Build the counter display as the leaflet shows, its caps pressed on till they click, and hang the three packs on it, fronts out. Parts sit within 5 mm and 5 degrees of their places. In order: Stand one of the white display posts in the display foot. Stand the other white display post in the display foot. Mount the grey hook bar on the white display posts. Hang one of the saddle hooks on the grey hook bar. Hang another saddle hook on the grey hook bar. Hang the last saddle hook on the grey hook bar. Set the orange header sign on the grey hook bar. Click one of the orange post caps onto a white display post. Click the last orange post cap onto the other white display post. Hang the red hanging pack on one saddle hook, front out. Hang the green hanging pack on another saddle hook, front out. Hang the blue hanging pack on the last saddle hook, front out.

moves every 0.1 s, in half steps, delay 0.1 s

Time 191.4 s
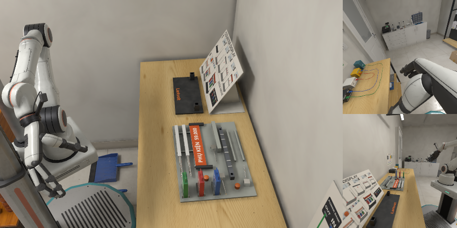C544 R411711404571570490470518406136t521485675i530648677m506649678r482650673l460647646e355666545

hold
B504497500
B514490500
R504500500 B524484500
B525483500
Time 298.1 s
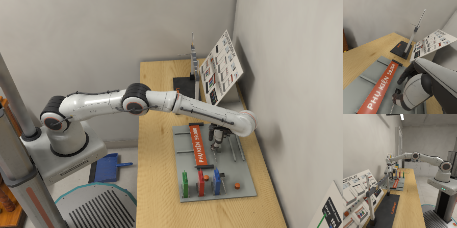C544 R538781491475597498492500600019t521538677i523594678m507562606r486557594l470556584e461696473

R498524499
R497514501
Ri500501500
Ri501501500
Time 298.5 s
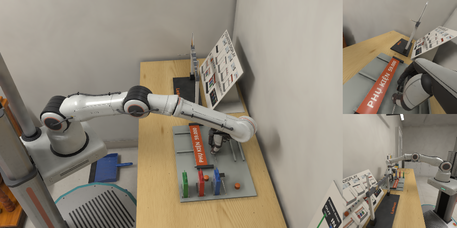C544 R538786491475597498493500600019t521538677i524594678m507562606r486557594l470556584e462698473

hold
Rt500501500i500502500
Rt500505500i500498500m499500500
hold
Rt500504500
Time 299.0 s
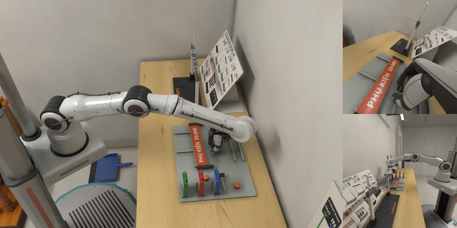C544 R538786491475597498493500600017t521540677i525595678m506562606r486557594l470556584e462698473

Rt500504500i500498500
hold
Rt500504500i500498500m499500500
Rt500504500i500498500
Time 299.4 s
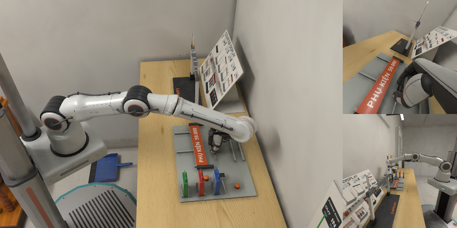C544 R538786491475597498493500600010t522546677i525593678m506562605r486557594l470556584e462698473

Ri500498500
Rt499504500i499497500
Rt500503499i499497499m501500500
Rt501510497i500490497m502500496r500501496l500500497
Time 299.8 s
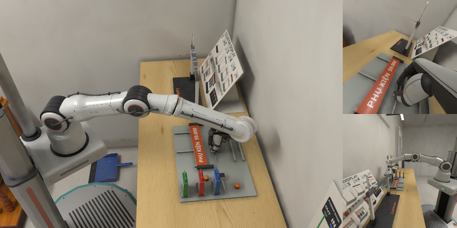C544 R538786491475597498493500600007t521549677i525592679m505562605r486557594l470556584e462698473

Rt502516494i501484494m502500495r500500496l501500496
Rt502516495i501484495m501500495r500500496l501501496
Rt502516495i500484495m501500496r500500496l501501496
Rm501500496r500501496
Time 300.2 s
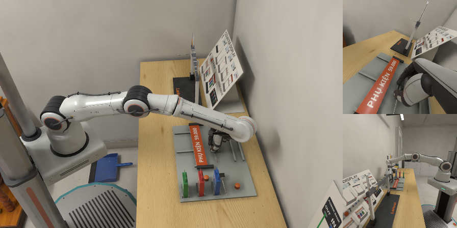C544 R538786491475597498493500600004t521550676i525590677m508562599r486557589l470556580e462698473

Rm501500496r500501496l500501497
Rm500500496r500501496l500501497
R498480499i500485496m501500496r500501496l500501497
R497454501m501500496r500501496l500501497
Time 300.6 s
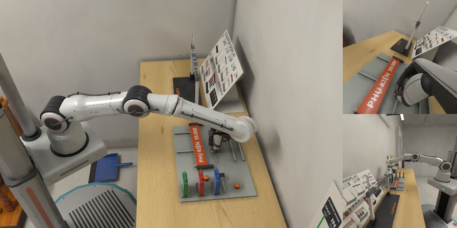C544 R538786491475597498493500600004t521550676i524590677m509562595r486558584l470558576e462698473

R501430510500506500500
R503416525498512503500i502484495m500501497r499502498l500501498
R506412544495522508500
R508414559492530509500
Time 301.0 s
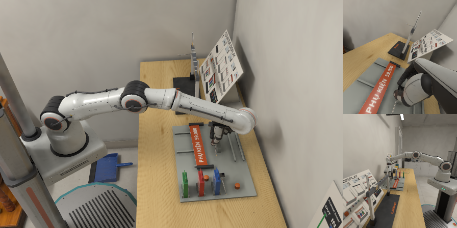C544 R538773493474597499498501600005t521550676i522590677m510562590r486559581l469559573e460691474

R510420567489532510500
R511418570489534507500
R508422574488534504500
R507418575486534503500
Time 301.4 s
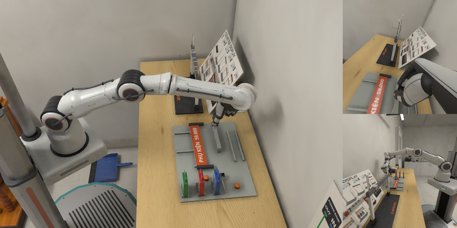C544 R541753509466594498524511596005t521550676i522590677m509563589r486560580l469559572e456680482

R506418577485534502500t501516495m500501500r500501499
R503422575485532498500
R499420577484532495500
R496418578485534493500
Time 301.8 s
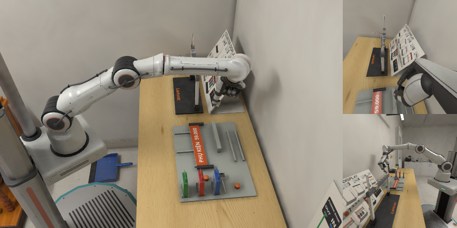C544 R543739523464593496544521587005t520550676i522590677m509564589r486561580l469559572e452673488

R493422576485534490500
R489424575486532489500
R485424580488532485500
R482432578491532485500
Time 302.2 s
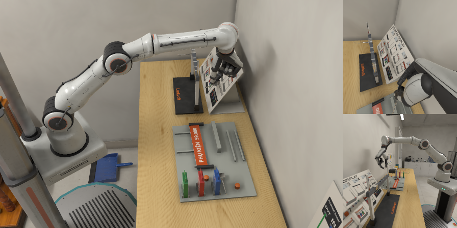C544 R542722540468594494566527570005t520550676i522590677m509564589r486561579l469559572e443663497

R477436582492534486500
R474446583497534486500
R472458586500536488500
R468472586504536490500
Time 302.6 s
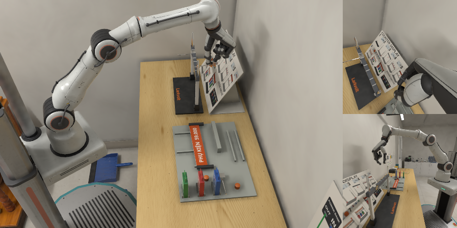C544 R538707561477597496586522547005t520550676i522590677m509564589r486561579l469559572e430653506

R465490591509536494500
R461508589511534497500
R462528584513534501500t501516495i503484495
R462546580515532502500
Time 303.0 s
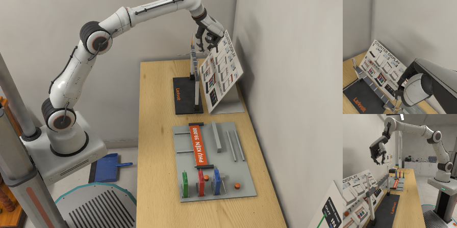C544 R531706578481598506595517526005t520550676i522590677m509564589r486561579l469559572e424650510

R467560569516528505500
R472566553513522506500
R481560531508514505500
R489548514505508503500
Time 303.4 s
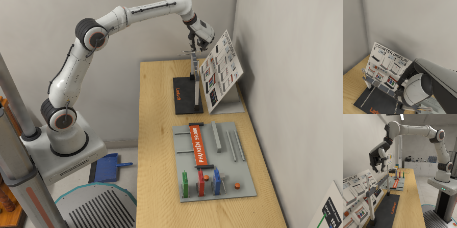C544 R524719595480596520598519508005t518550676i523590677m509564589r486561579l469559572e420649515

R496528502503504502500
hold
hold
hold
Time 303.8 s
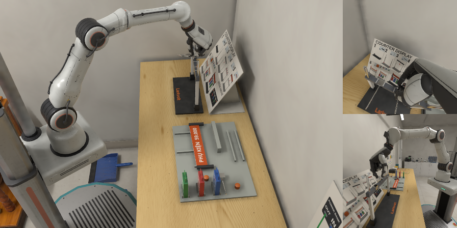C544 R523726597479595523598521504005t518550676i523590677m509564589r486561579l469559572e420650515

hold
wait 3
R500500496
hold
hold
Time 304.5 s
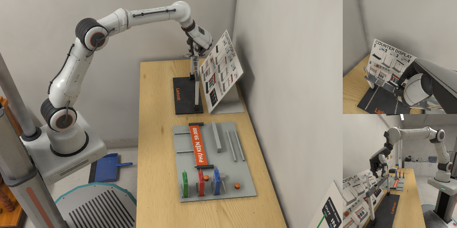C544 R523726597479595523598520505005t518550676i523590677m509564589r486561579l469559572e420650515

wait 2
R498500499500502500500
R499502502498504499500
R499502502497504501500
R500500500497504501500
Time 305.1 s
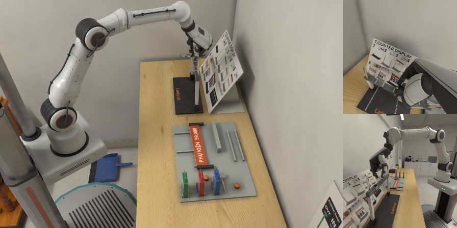C544 R523727597479595523598521502005t518550676i523590677m509564589r486561579l469559572e420650516

R500500500498504499500
R500502500
R500504500500504500500
R500504500499504502500
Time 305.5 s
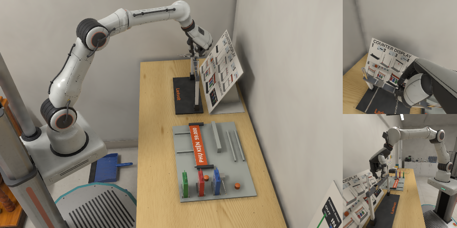C544 R524727597480595522598520500005t518550676i523590677m509564589r486561579l469559572e420651517

R499502502497504501500
R499502502
R498504499
R498506496
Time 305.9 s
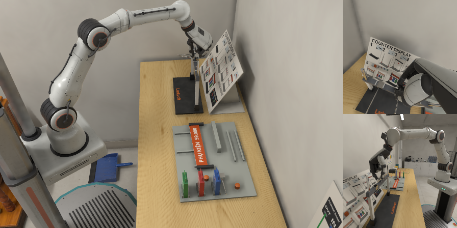C544 R524729598480596522598521497005t518550676i523590677m509564589r486561579l469559572e421652518

R495502497
R492500497
R492500497501500498500
R492500497500500496500
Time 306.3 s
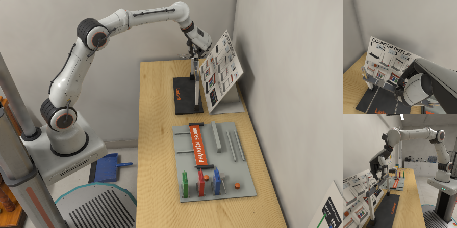C544 R523729598480596522598521497005t518550676i523590677m509564589r486561579l469559572e420651517

R494500499501500494500t504516495
R497500498500500493500
R497500498
R497500498500500496500
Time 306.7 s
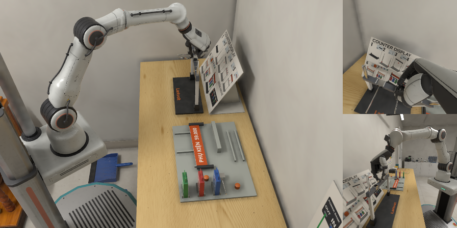C544 R522730598485596522599516497005t519550676i523590677m509564589r486561579l469559572e418649516

R497502498500502493500
R495500497500500493500
R494500499500500493500
R497502498500500493500
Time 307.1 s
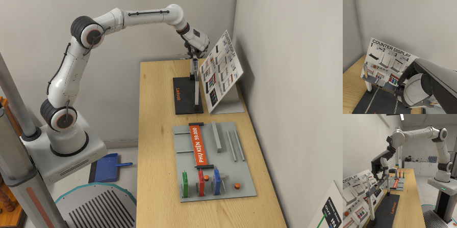C544 R522730598490597522599511497005t519550676i523590677m509564589r486561579l469559572e415647515

R497504498500500493500
R498502496503500492500
R497500498503500492500
R495502497500500493500
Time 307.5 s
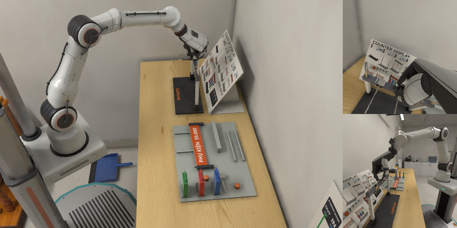C544 R522731598495597523600506497005t519550676i523590677m509564589r486561579l469559572e413646514

R497504498500502493500
R497502498500502493500
R497504498499500494500
R499508497
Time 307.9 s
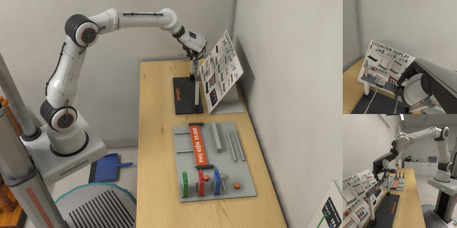C544 R521732598500597522600501497005t519550676i523590677m509564589r486561579l469559572e411645514

R499512497501500498500
R499510497
R499504497
hold
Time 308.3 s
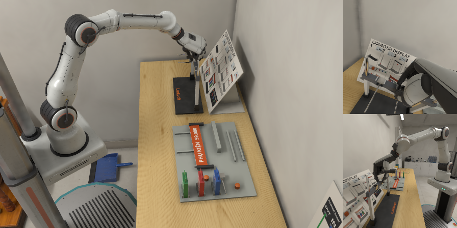C544 R522735598501597523600500497005t519550676i523590677m509564589r486561579l469559572e412645514

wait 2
Rt501508498i500492498
Rt499500500i500499500
Rt500499500i500501500
Rt501499500i501501500
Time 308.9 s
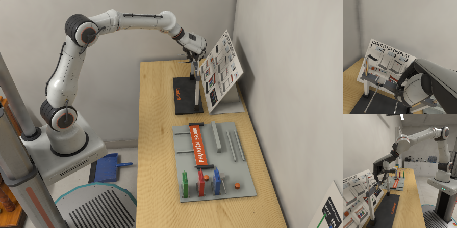C544 R522734598501597523600500497007t518549676i522591678m509564589r486561579l469559572e412645514

Rt500498500i500502500
Rt500498500i500503500
hold
Ri500499500
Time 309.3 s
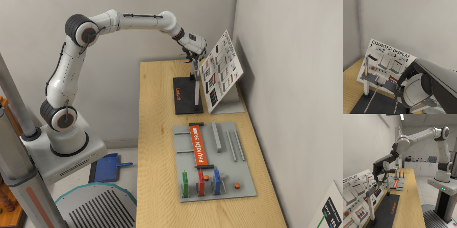C544 R522735598501597523600500497011t519546676i523594678m509564589r486561579l469559572e412645514

Ri500497500
Ri500496500
Rt500499500m500500501r500500501l500500501
Rt501494500i499500500m500499506r500498505l501498504
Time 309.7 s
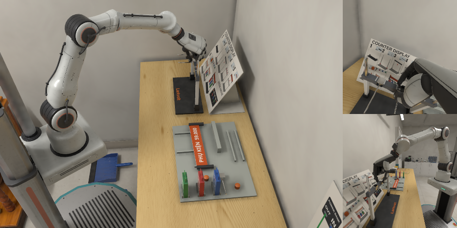C544 R522735598501597523600500497010t519546676i523591678m509564589r486561579l469559572e412645514

Rt501495500r501497504l500498503
Rt501496500m500500503r500497504l501498505
Rt501498500i499501500m500500503r500497504l501499505
Rt501496500i499504500r500498504l501499505
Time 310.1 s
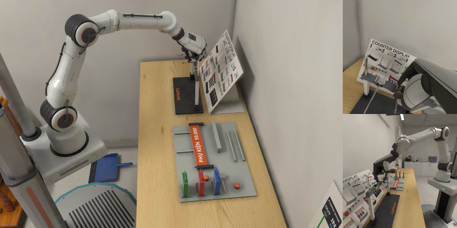C544 R522735598501597523600500497015t520541676i522592678m510563594r486558584l469557576e412645514

Rt501497500m499500503l501499505
Ri500502500m499500503r500500503
Rt501499500m500500503r500500503
Rm500500503r500500503l500500502
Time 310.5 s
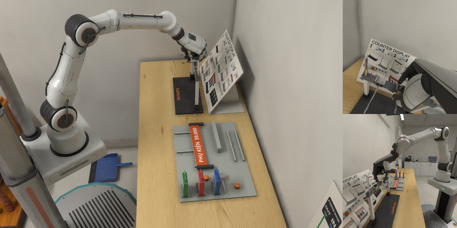C544 R522735598501597523600500497020t521538676i521596678m509562598r486556589l470556583e412645514

Rm500500503
Rm500500503r500501502
Rm500500503
Rm500500503r499501502
R498486499m500500503
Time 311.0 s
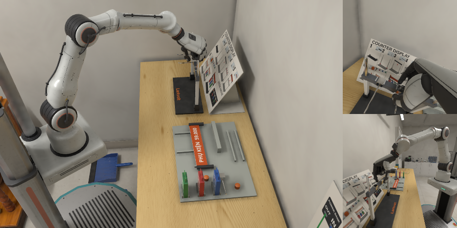C544 R522735598501597523600500497020t521537676i522596678m509562603r486557593l470556585e412645514

R498462499
R509446489
R526446474497500501500
R546458456494502501500
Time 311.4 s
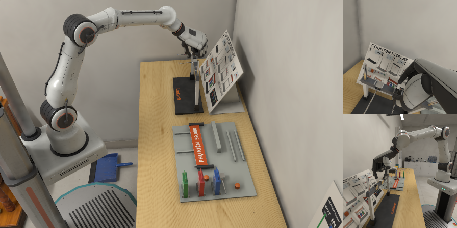C544 R523727597501597522600500497020t521537676i522596678m509562605r486557594l469556585e411644513

R562474438492502502500
R567490426492502502500
R563498417490502501500
R554504413487502499500
